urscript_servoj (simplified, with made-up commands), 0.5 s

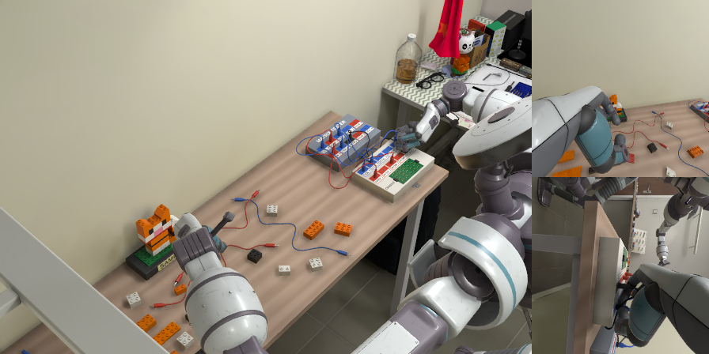R joints 29 65 -3 92 134 -71 -151, 648 -452 52, 72 48 -49, -51 86 9, 0, tips 22 45 133, 28 69 137, 9 55 81. L joints 146 91 -111 114 106 -48 31, 638 399 276, 0 -58 -82, -100 1 0, 10, tips 24 -37 134, 26 -80 135, 8 -54 93. Torso joints 421. Camera -244 1157 1560, 50 -54 -68, -74 -67 -1
right: servoj([0.5098, 1.1339, -0.0564, 1.6030, 2.3441, -1.2357, -2.6416])
right: rq_move(255)
right: set_thumb([0.022, 0.045, 0.133])
right: set_index([0.028, 0.069, 0.137])
right: set_middle([0.009, 0.055, 0.081])
left: servoj([2.5442, 1.5840, -1.9429, 1.9982, 1.8551, -0.8338, 0.5365])
left: rq_move(234)
left: set_thumb([0.024, -0.037, 0.134])
left: set_index([0.026, -0.080, 0.135])
left: set_middle([0.008, -0.054, 0.093])
set_torso([0.421])

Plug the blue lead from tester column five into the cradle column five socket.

right: servoj([0.5093, 1.1334, -0.0546, 1.6027, 2.3445, -1.2365, -2.6440])
right: rq_move(236)
right: set_thumb([0.024, 0.037, 0.134])
right: set_index([0.026, 0.078, 0.135])
right: set_middle([0.009, 0.054, 0.093])
left: rq_move(233)
left: set_thumb([0.024, -0.036, 0.134])
